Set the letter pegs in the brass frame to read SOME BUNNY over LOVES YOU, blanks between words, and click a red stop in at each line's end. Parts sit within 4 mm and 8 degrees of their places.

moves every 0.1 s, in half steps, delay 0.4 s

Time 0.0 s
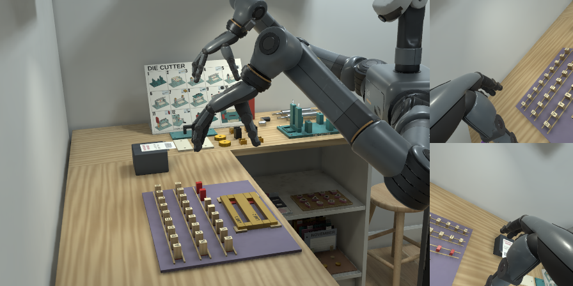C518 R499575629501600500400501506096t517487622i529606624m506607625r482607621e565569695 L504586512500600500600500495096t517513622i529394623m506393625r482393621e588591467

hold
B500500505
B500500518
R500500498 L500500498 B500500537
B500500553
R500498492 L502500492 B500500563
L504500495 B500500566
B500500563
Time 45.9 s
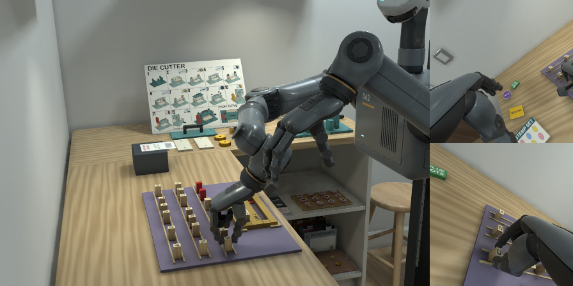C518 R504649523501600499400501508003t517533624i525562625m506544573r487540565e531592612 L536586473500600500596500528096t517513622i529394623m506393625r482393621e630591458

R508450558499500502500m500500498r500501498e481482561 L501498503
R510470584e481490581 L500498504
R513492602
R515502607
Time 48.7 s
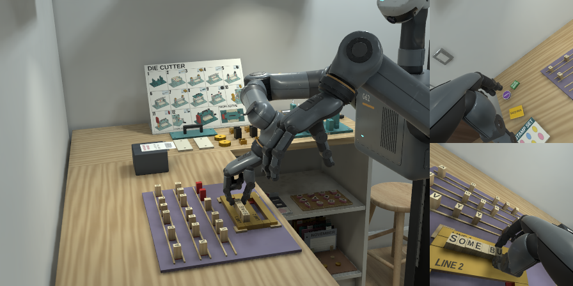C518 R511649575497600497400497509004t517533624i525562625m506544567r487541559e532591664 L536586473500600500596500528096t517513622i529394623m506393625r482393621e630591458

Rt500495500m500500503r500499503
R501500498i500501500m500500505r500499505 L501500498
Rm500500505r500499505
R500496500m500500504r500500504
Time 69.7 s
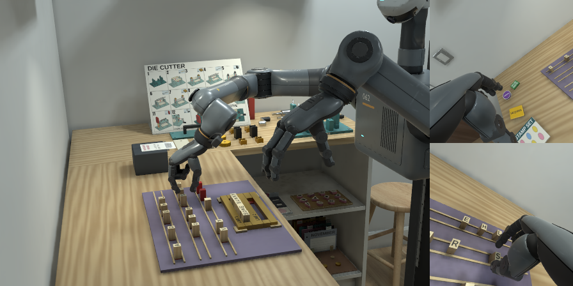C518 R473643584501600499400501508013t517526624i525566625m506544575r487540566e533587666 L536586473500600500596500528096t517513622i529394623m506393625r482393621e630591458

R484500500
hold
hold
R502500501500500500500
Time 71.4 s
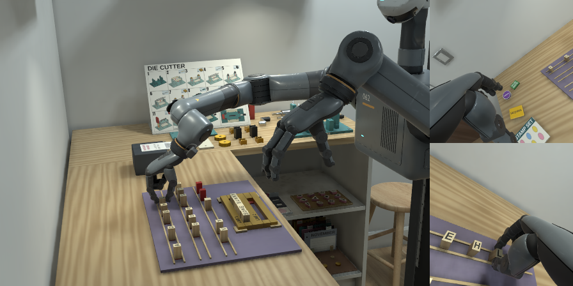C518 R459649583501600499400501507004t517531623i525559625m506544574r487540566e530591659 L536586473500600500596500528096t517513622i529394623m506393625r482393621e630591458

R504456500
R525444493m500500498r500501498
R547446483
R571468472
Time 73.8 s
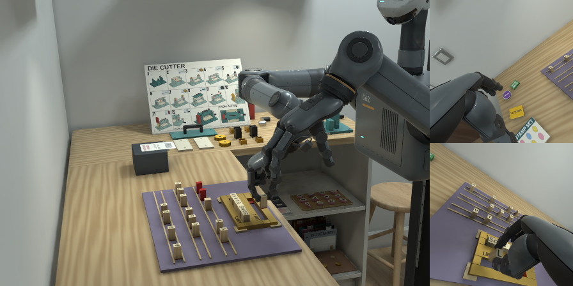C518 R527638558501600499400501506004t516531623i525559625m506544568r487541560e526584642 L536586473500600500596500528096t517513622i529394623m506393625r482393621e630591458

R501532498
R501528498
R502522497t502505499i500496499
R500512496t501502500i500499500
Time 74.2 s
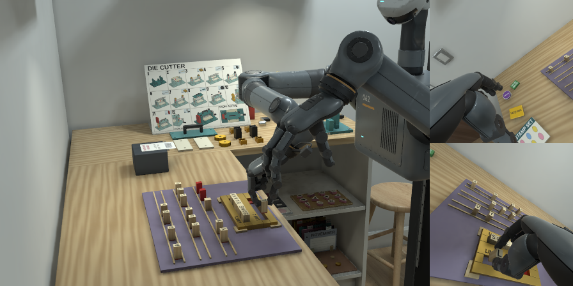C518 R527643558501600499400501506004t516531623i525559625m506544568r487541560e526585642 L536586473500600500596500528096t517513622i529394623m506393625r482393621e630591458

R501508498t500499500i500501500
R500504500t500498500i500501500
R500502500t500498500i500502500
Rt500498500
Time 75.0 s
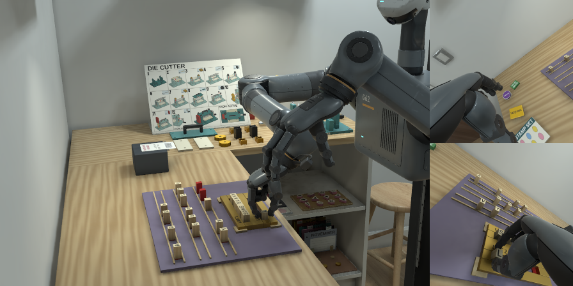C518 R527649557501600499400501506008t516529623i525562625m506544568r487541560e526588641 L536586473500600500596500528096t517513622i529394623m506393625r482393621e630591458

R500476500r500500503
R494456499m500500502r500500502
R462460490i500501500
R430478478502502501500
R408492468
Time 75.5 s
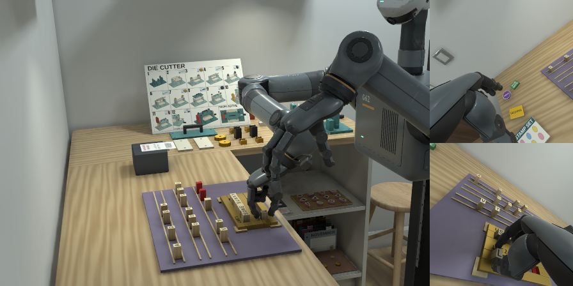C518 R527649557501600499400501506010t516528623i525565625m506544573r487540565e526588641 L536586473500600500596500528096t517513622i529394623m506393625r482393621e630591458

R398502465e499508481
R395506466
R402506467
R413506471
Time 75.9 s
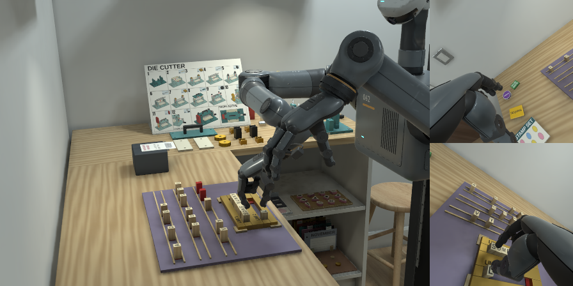C518 R519641555501600500400501506012t516527623i525566625m506544575r487540566e526584641 L536586473500600500596500528096t517513622i529394623m506393625r482393621e630591458

R424504475497502501500
R445504483 L500500500
R465500489
R484500496
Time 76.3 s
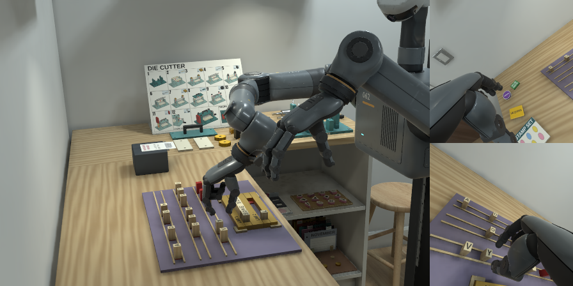C518 R497642547501600501400501507012t516526623i525567625m506544575r487540566e526585635 L536586473500600500596500528096t517513622i529394623m506393625r482393621e630591458

hold
hold
hold
R502512497
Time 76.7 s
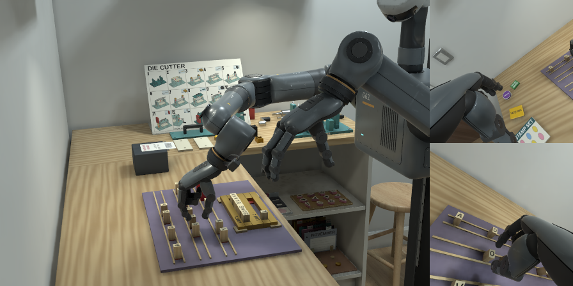C518 R484643543501600500400501508012t516527623i525567625m506544575r487540566e526586629 L536586473500600500596500528096t517513622i529394623m506393625r482393621e630591458

R500524496t501503500i500497500
R501526498t500505500i499495500
R500522500i499495500
R500514500t500504500i499494500
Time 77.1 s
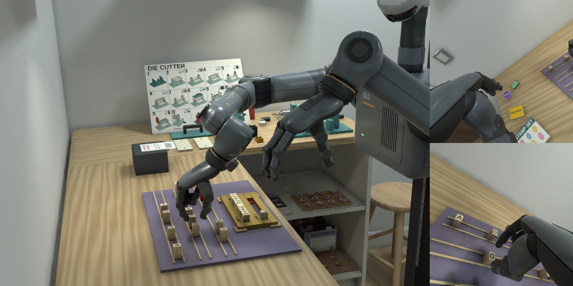C518 R484643543501600499400501508012t516526623i525567625m506544575r487540566e526586629 L536586473500600500596500528096t517513622i529394623m506393625r482393621e630591458

R500508500t500504500i499494500
Rt501501500i500498499
R502502501502500501500t501505499i500495498m500500498r500500498
Rt501505498m500500497r500500497
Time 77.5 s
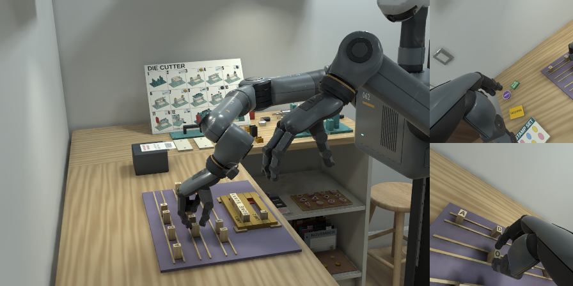C518 R484648542501600499400501508006t517530623i525562625m506544575r487540566e527588628 L536586473500600500596500528096t517513622i529394623m506393625r482393621e630591458

Rt501507498i500494498m500500497r500500497
R500496500m500500497r500500497
R500478500m500500497r500500497
R503458502m500500497
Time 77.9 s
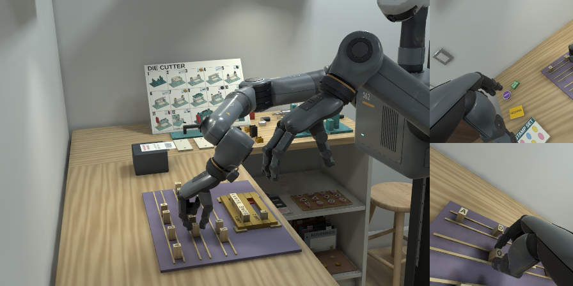C518 R484649542501600500400501508005t516531624i525560625m506544574r487540566e527588628 L536586473500600500596500528096t517513622i529394623m506393625r482393621e630591458

R520446509
R540448518t501506499m500500498r500501499e496484532
R561466530
R579490538500498500500
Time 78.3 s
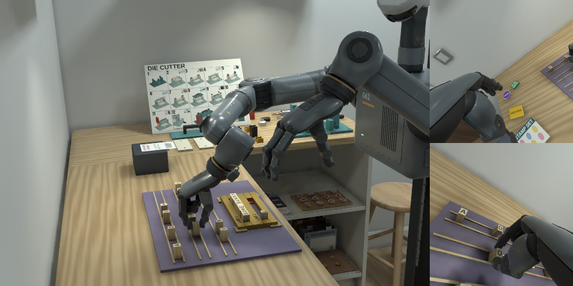C518 R484647542500600500400500508004t516532623i525560625m506544570r487540562e527587628 L536586473500600500596500528096t517513622i529394623m506393625r482393621e630591458

R587500541
R589504542
R588504539
R583504536500498500500
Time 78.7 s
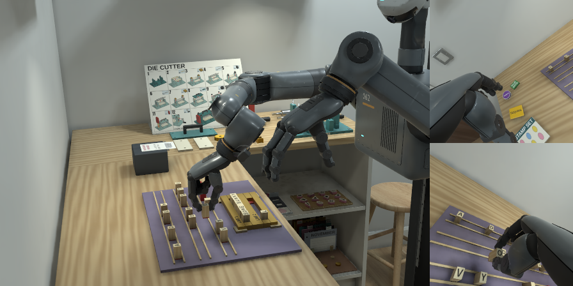C518 R492637546500600500400500507004t516532624i525560625m506544567r487541560e526584634 L536586473500600500596499528096t517513622i529394623m506393625r482393621e630591458

R572504532
R560504528
R542502519
R528502511
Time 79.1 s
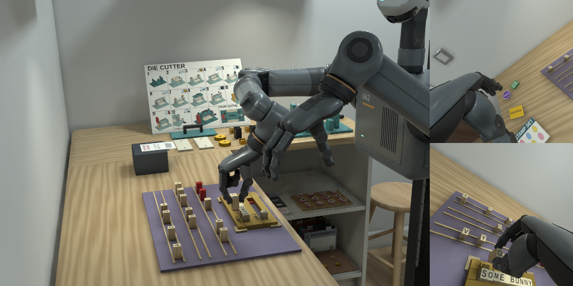C518 R511637555500600499400500507004t516532624i525560625m506544567r487541560e526582643 L536586473500600500596500528096t517513622i529394623m506393625r482393621e630591458

R515500506
hold
hold
hold
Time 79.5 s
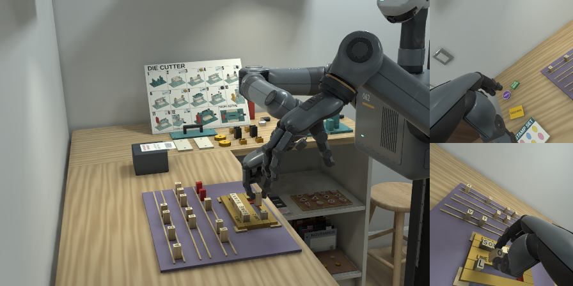C518 R524638561499600499400499506004t516532624i525560625m506544567r487541560e527582646 L536586473500600500596500528096t517513622i529394623m506393625r482393621e630591458

hold
hold
hold
R501502498
hold
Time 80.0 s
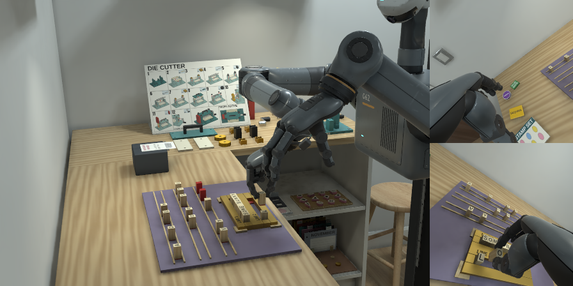C518 R526638561500600499400500506004t516532624i525560625m506544567r487541560e527582646 L536586473500600500596500528096t517513622i529394623m506393625r482393621e630591458

R500500500
hold
R500502500
R499516502e502514501
R499532502498502499500
R500536500
R500532500
R501526498
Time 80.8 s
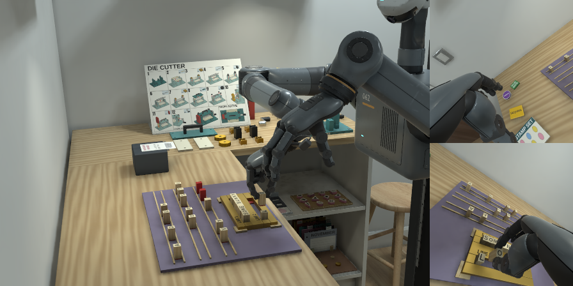C518 R526638561500600499400500506004t516532624i525560625m506544567r487541560e527582646 L536586473500600500596500528096t517513622i529394623m506393625r482393621e630591458

R502520497t502505499i500496499
R502514497t501502500i500499500
R501508498t500499500i500501500
R500504500t500499500i500501500
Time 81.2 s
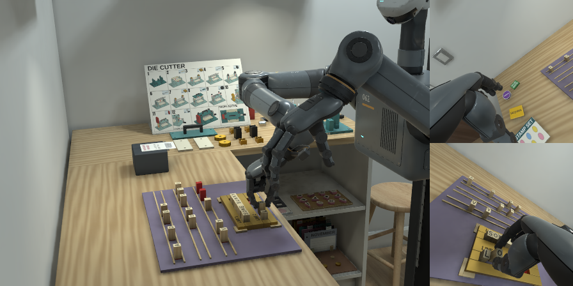C518 R526645561500600499400500507004t516532624i525560625m506544567r487541560e527586646 L536586473500600500596500528096t517513622i529394623m506393625r482393621e630591458

Rt500498500i500502500
Rt500497500i500502500
Ri500502500
Ri500502500m500500503r500499503
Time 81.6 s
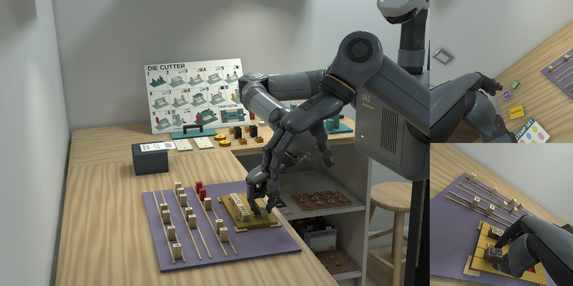C518 R526649561500600498400500507005t516531624i525561625m506544567r487541560e527588645 L536586473500600500596500528096t517513622i529394623m506393625r482393621e630591458

Rt501500500m500500505r500499504
R500496500t501499500i500502500m500500506r500499505
R500480500t500498500i500502500
R498464496t500498500m500500503r500500502
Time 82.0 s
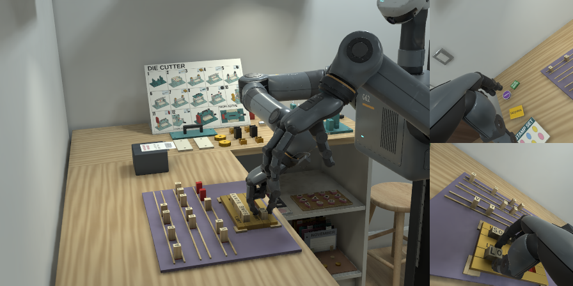C518 R526649561500600498400500507009t516528624i525563625m506544567r487541560e527588645 L536586473500600500596500528096t517513622i529394623m506393625r482393621e630591458

R481462480
R462472462
R448488445
R438500435500502500500
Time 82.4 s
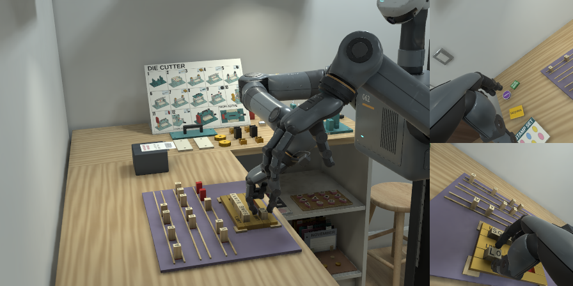C518 R526647561500600498400500507011t517527624i525566625m506544573r487540565e527587645 L536586473500600500596500528096t517513622i529394623m506393625r482393621e630591458

R435504436
R441504438500500500500e502508448
R447504447e503510454
R457506459500500500500e505508459
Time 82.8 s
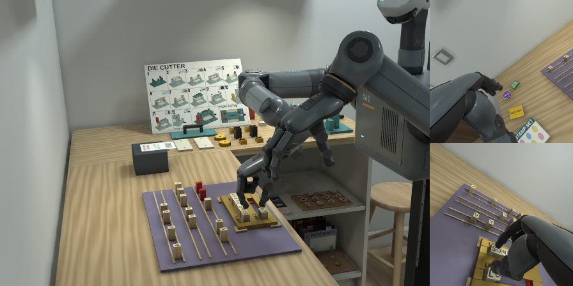C518 R519641553500600499400500507013t516526624i525566625m506544575r487540566e526584640 L536586473500600500596500528096t517513622i529394623m506393625r482393621e630591458

R469504470
R480502479
R492500491
hold
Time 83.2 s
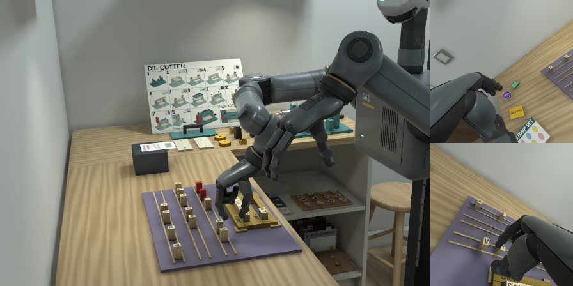C518 R506642540501600499400501507013t516526624i525566625m506544575r487540566e526586628 L536586473500600500596500528096t517513622i529394623m506393625r482393621e630591458

hold
R500500500
R500502500
R501512498
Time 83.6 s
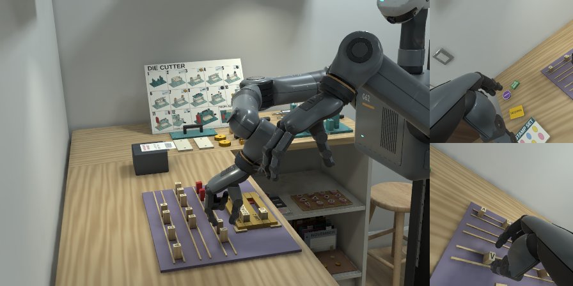C518 R501643535501600500400501507013t516526624i525566625m506544575r487540566e527586623 L536586473500600500596500528096t517513622i529394623m506393625r482393621e630591458

R500524496500502500500t501504500i500496500
R499526497t500507500i499494500
R500522500i499493500
R502514501t500506500i499493500
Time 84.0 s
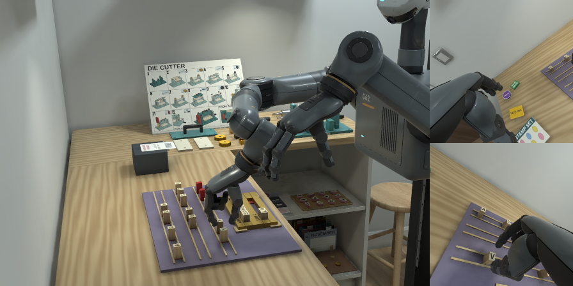C518 R501643535501600499400501508013t516526624i525566625m506544575r487540566e527586623 L536586473500600500596500528096t517513622i529394623m506393625r482393621e630591458

R502508501t501502499i500497499
R500504500t501506498i499494497m500500498r500500499
Rm500500497r500500497
Rt501507498i499493498m500500497
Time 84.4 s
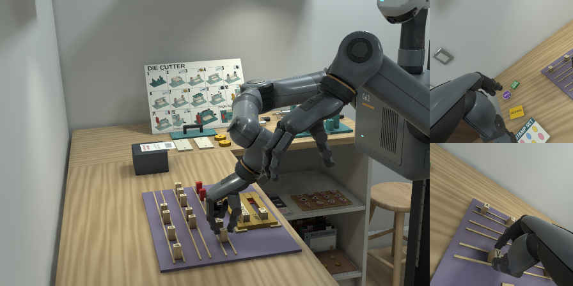C518 R501648534501600499400501508005t516531624i525561626m506544575r487540566e528588622 L536586473500600500596500528096t517513622i529394623m506393625r482393621e630591458

Rm500500497r500500497
hold
Rm500500497r500501498
R500488500
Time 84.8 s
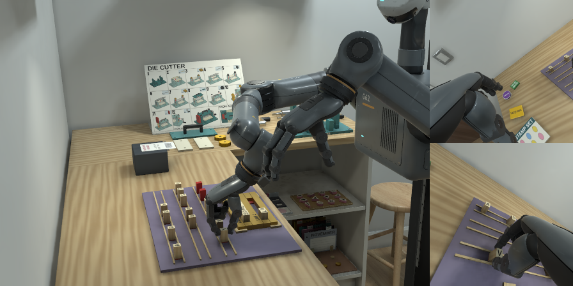C518 R501649534501600499400501508004t516532624i525560625m506544572r487540564e528589622 L536586473500600500596500528096t517513622i529394623m506393625r482393621e630591458

R500466500
R509450512t502506499m500500498r500501498
R524444530
R539458552499500502500
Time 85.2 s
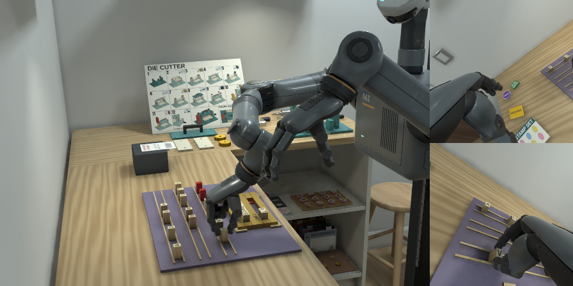C518 R501649534501600499400501508004t516532623i525560625m506544569r487541561e528589622 L536586473500600500596500528096t517513622i529394623m506393625r482393621e630591458

R554480570e494496568
R563498580500498500500
R563502580
R558502572502500501500
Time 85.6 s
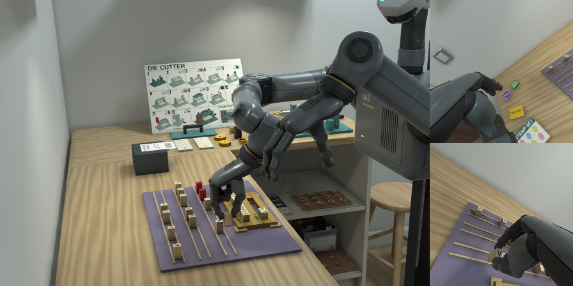C518 R504638538500600499400500508004t516532624i525560625m506544567r487542559e527584625 L536586473500600500596500528096t517513622i529394623m506393625r482393621e630591458

R550504561
R538504547500500500500
R525502533
R517500519
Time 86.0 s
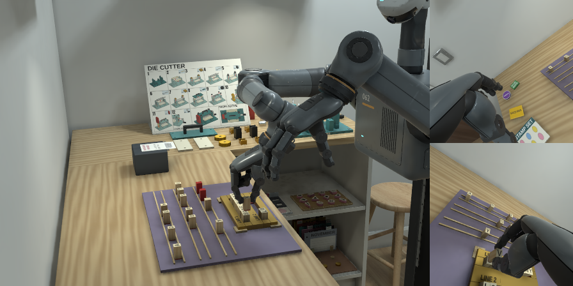C518 R517637555499600498400499507004t516532624i525560625m506544567r487542559e526583641 L536586473500600500596500528096t517513622i529394623m506393625r482393621e630591458

hold
R502502501
hold
R500500500
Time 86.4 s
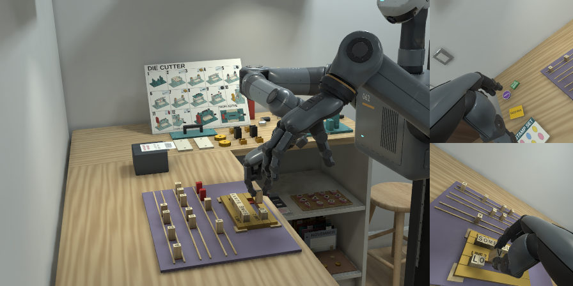C518 R525638565498600498400498507004t516532624i525560625m506544567r487542559e527582650 L536586473500600500596500528096t517513622i529394623m506393625r482393621e630591458

R500508500500498500500
R500526500501498498500
R499538502
R498538499
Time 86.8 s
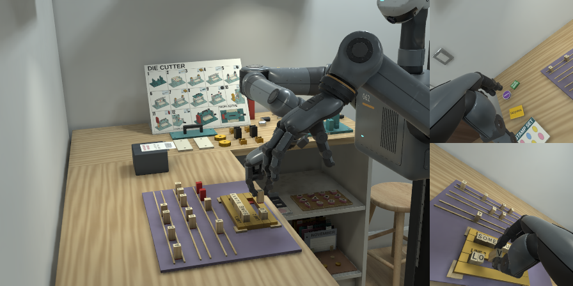C518 R525638565499600498400499507004t516532624i525560625m506544567r487542559e528582650 L536586473500600500596500528096t517513622i529394623m506393625r482393621e630591458

R499530497
R501524498
R501516498t501503499i500497499
R501510498t500501500i500501500
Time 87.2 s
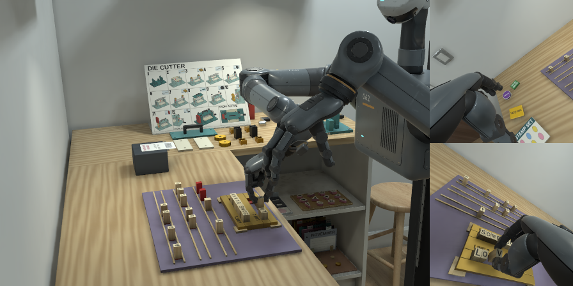C518 R525644565500600499400500507004t516532624i525560625m506544567r487542559e528584650 L536586473500600500596500528096t517513622i529394623m506393625r482393621e630591458

R501506498t500499500
Rt500498500i500501500
Rt500498500i500502500
R500500500t500497500i500503500
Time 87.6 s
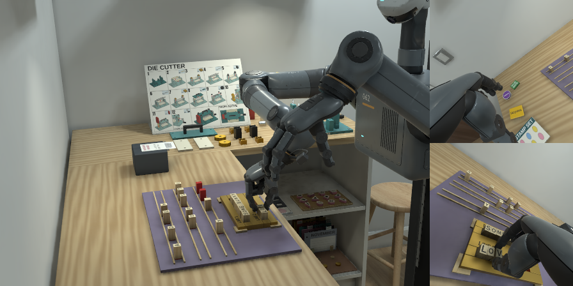C518 R525648564499600499400500507004t516531624i525560625m506544567r487542559e527587649 L536586473500600500596500528096t517513622i529394623m506393625r482393621e630591458

Ri500504500m500500502r500499502
Rt500499500m500500505r500499504
Rt501500500i500501500m500500506r500499505
R500488500t501499500i500502500m500500505r500499504
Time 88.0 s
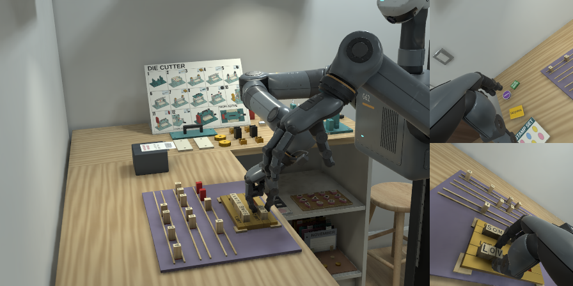C518 R525649564499600499400500507008t516529624i525562625m506544567r487542559e527587649 L536586473500600500596500528096t517513622i529394623m506393625r482393621e630591458

R500468500r500500503
R482460499m500500502r500500502
R453466498
R426480497e504494514
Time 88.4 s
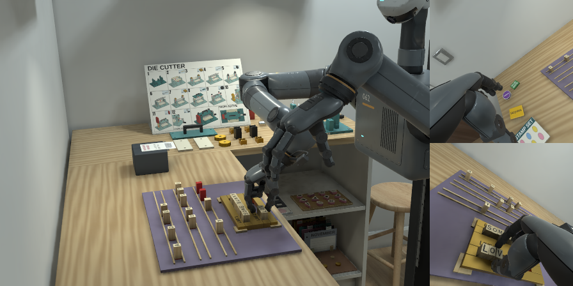C518 R525649564500600499400500507011t516527624i525565625m506544572r487541564e527587649 L536586473500600500596500528096t517513622i529394623m506393625r482393621e630591458

R408494496e503500511
R401502496499500497500e500502507
R401504496e502504501
R401502496
